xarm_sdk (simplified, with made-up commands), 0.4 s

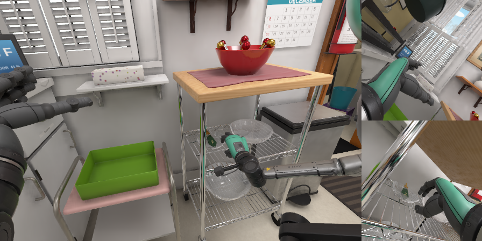R 387 -418 626, 46 -60 -66, 42 -50 75, 32, tips 15 24 124, 23 70 126, 7 71 125, -10 40 66, -22 39 60. L 528 63 996, 24 -97 11, -88 -26 -39, 96, tips 15 12 123, 21 -106 124, 4 -106 125, -13 -107 122, -28 -104 102. Camera 196 176 1063, 51 -73 -45, -83 -55 -6
right.set_servo_cartesian([387.4, -417.6, 625.6, 131.1, 1.1, 38.7])
right.set_gripper_position(282)
right.move_thumb(15.3, 23.6, 124.3)
right.move_index(23.3, 70.3, 125.7)
right.move_middle(6.6, 70.6, 125.4)
right.move_ring(-10.0, 40.2, 66.1)
right.move_little(-21.6, 39.0, 59.5)
left.set_servo_cartesian([528.4, 63.2, 996.0, -74.7, -66.1, 179.7])
left.set_gripper_position(850)
left.move_thumb(15.0, 12.0, 123.1)
left.move_index(21.1, -105.6, 124.2)
left.move_middle(4.0, -106.2, 125.3)
left.move_ring(-12.6, -106.9, 121.5)
left.move_little(-28.1, -104.4, 102.2)

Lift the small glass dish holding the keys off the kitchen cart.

right.set_servo_cartesian([388.8, -418.4, 625.4, 130.6, 1.0, 39.3])
right.set_gripper_position(274)
right.move_thumb(15.3, 25.0, 124.3)
right.move_index(23.3, 68.3, 125.7)
right.move_middle(6.5, 69.2, 125.4)
right.move_ring(-10.0, 40.2, 65.6)
right.move_little(-21.1, 39.8, 59.5)
left.set_servo_cartesian([527.0, 63.2, 996.2, -74.8, -66.0, 179.8])
